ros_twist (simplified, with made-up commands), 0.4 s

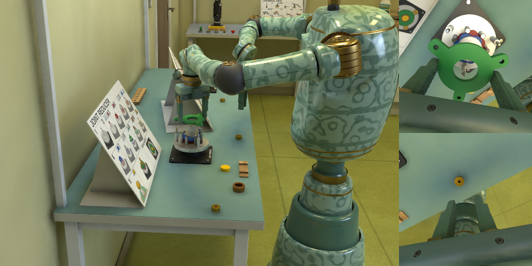R 330 -162 960, 0 -1 -100, -22 -98 1, 29. L 498 41 974, -1 0 -100, -82 -57 1, 83. Base. Camera 307 1572 1538, 10 -92 -37, -99 -11 2

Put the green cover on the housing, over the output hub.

right_twist: {linear: {x: 0.000, y: 0.000, z: 0.000}, angular: {x: 0.00, y: 0.00, z: 0.00}}
right_gripper: {position: 0.029}
left_twist: {linear: {x: 0.007, y: -0.025, z: -0.027}, angular: {x: 0.00, y: 0.02, z: -0.03}}
left_gripper: {position: 0.073}
cmd_vel: {linear: {x: 0.000, y: 0.000}, angular: {z: 0.000}}
